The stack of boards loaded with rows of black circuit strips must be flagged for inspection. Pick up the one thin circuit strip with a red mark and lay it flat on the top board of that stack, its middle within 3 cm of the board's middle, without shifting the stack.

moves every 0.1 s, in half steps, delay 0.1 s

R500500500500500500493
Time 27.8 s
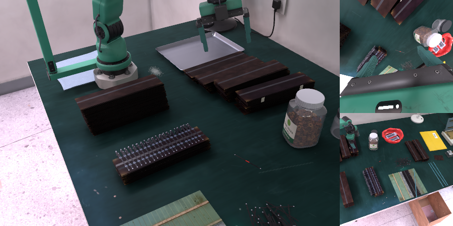C538 R536612469521597485598478495110

R502502492500508498500
R506506481501522494485
R510512463501540486500
R516520446499556475493
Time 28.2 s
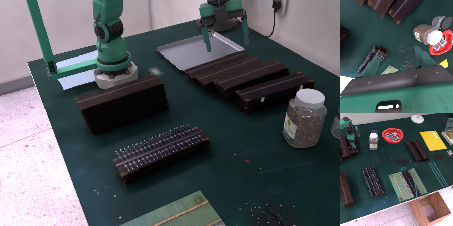C538 R537613467521596484596477488095

R521528431498570461500
R523536421496578450493
R523544413500584445500
R522552409506586444492
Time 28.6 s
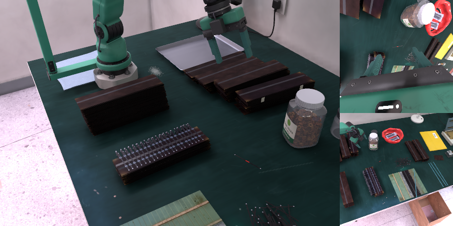C538 R541618455534590472576456452081

R520564406517588448500
R518576408528590455493
R518588408535590459500
R517596412537590459493
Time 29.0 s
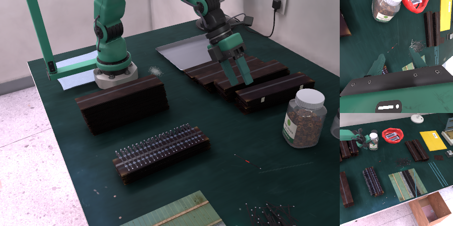C538 R544629440541582461527448419066

R516604415541590464500
R514608423546588469493
R512612435551586482500
R509612449558582496493
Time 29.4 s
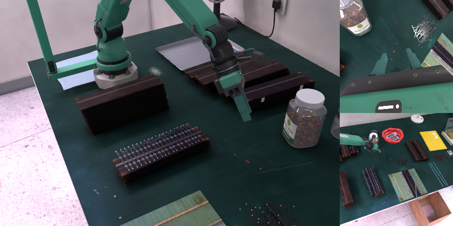C538 R547646426537584461471471409052

R506606460559572511500
R507600469553556522492
R505588477540536523500
R505576485527518518493
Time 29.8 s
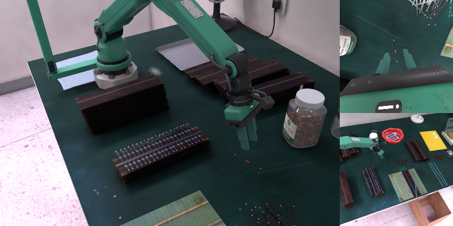C538 R549664419519596480437496422037

R504558489516506512500
R506540493
R503522495
R502510498500500500500
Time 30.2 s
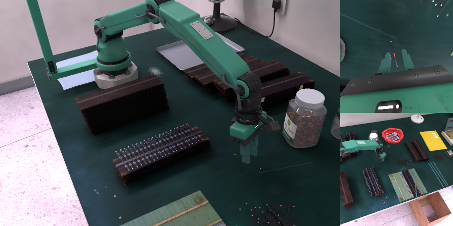C538 R550674417511599488434498425030

hold
hold
R502500502500500500482
R505508507498500498500
R507516514497502495500
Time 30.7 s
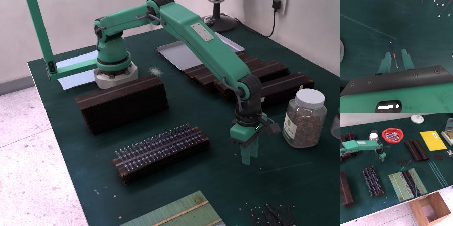C538 R550675417511599488434498425029

R507522514497502495500
R505520507
R502518502
R500516500
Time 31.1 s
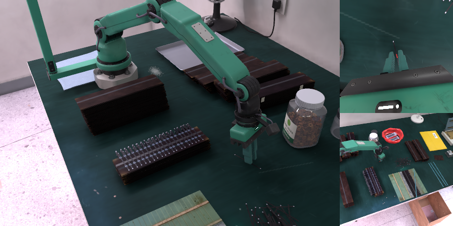C538 R551678419513598486433498426012

R500514500
R500510500
R500506500
hold
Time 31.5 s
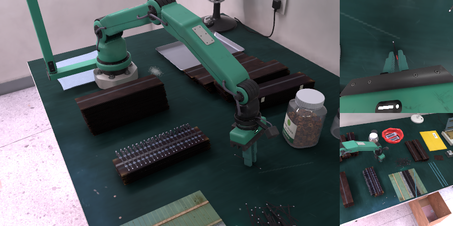C538 R551680419513598486433498426012

R500506500
R500506500500500500495
hold
hold
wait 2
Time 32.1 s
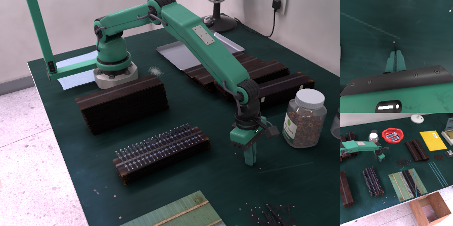C538 R551680419513598486433498426004

R498506500500500500497
hold
R498506502500500500504
hold
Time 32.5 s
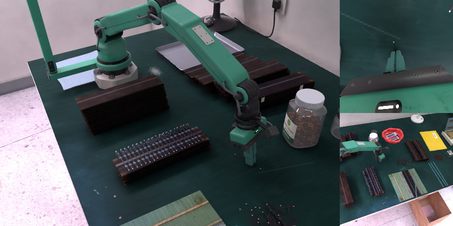C538 R551680419513598486433498426003

hold
hold
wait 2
R498506500500500500495
hold
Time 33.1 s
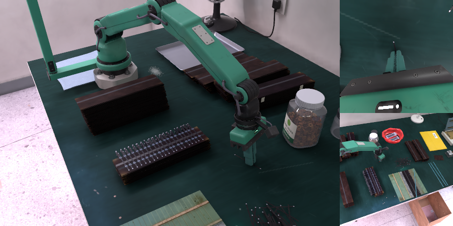C538 R551680419513598486433498426004

R498506500497504497500
R498504502492510490500
R498502502485514483500
R498502502479514475500
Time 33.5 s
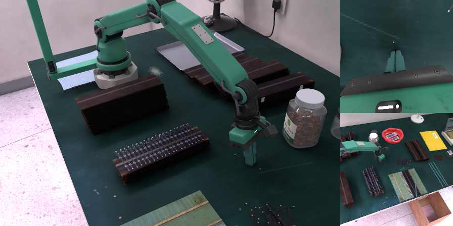C538 R551680419515598484431499427003

R498502502473508472500
R498502502471504471500
R496502501469502471500
R495502503471502473500
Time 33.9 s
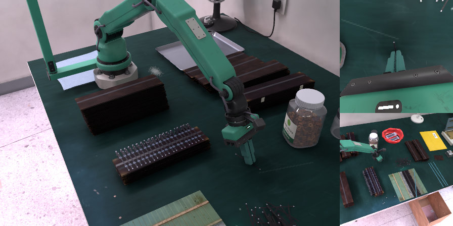C538 R551679419529591469427500431003

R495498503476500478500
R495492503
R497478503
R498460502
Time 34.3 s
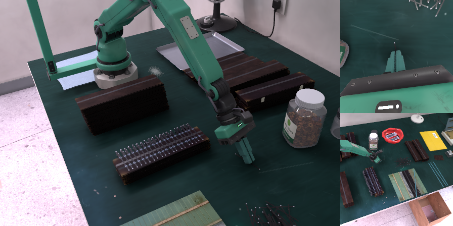C538 R551679419540581457427500432003

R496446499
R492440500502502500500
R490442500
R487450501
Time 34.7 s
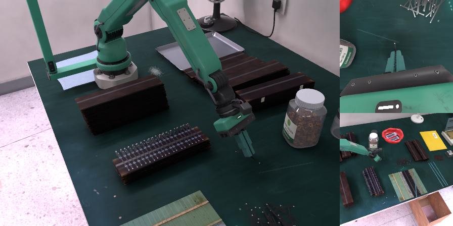C538 R550671419541580456427500432003

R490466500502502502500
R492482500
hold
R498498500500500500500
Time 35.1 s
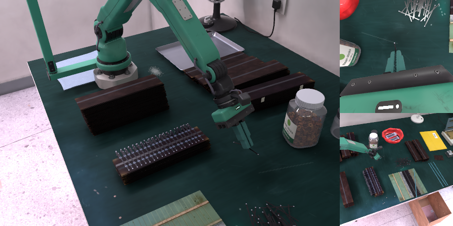C538 R548664419540581457426500433003

R500500500
hold
R498498500
R487488501500502500500
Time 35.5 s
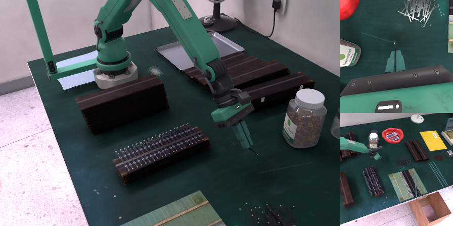C538 R548664419539581457426500433003

R469476500500504500500
R445466500502508500500
R420460499502510502500
R398462501503514503500
